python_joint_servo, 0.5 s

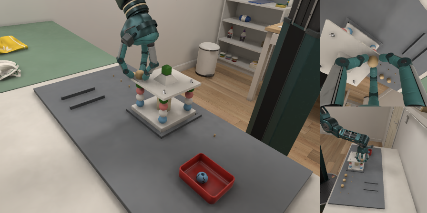R joints -24 37 53 37 -105 71, 479 251 151, 1 0 -100, 74 -67 1, 30, tips 0 -22 152, 20 12 152, -21 12 152. Torso joints 836. Base. Camera 425 835 429, -1 -83 -56, -100 -2 5
arm.servo_j([-0.426, 0.642, 0.927, 0.651, -1.825, 1.240])
arm.gripper.move(0.030)
arm.move_thumb(0.000, -0.022, 0.152)
arm.move_index(0.020, 0.012, 0.152)
arm.move_middle(-0.021, 0.012, 0.152)
torso.move(0.836)
base.move(0.000, 0.000, 0.000)

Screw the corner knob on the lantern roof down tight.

arm.servo_j([-0.432, 0.668, 0.880, 0.626, -1.865, 1.147])
arm.gripper.move(0.009)
arm.move_thumb(0.000, -0.016, 0.152)
arm.move_index(0.015, 0.008, 0.151)
arm.move_middle(-0.015, 0.008, 0.152)
